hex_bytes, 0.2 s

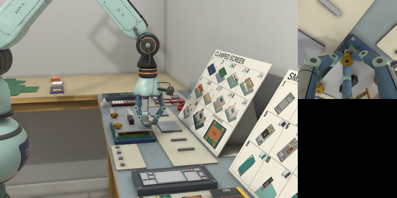R -3 351 1137, 0 100 0, -95 0 -32, 21, tips 0 -19 147, 15 9 146, -16 8 147. Base. Camera 410, 0 24 97, 100 1 0

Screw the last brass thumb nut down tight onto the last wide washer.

7FD80A8087FF7FF727DD380079782885F84282B79685C838800800800
